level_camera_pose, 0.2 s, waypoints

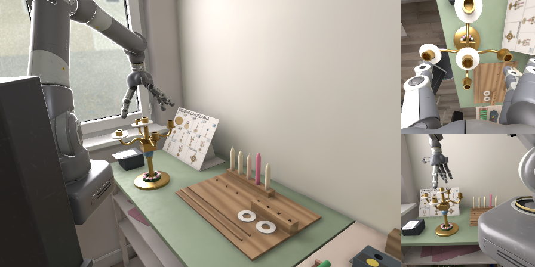R -268 284 1181, 2 100 1, 89 -2 46, 152, tips 0 -91 177, 30 123 159, 0 91 178, -30 125 157. Base. Camera 1405, -2 33 95, 100 5 0
R433571545502600501589498546152t500500500i500500500m500500500r500500500 B500500500

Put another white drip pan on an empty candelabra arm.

R435571544502600501588498548152t500502499i500503497m500496500r500501500
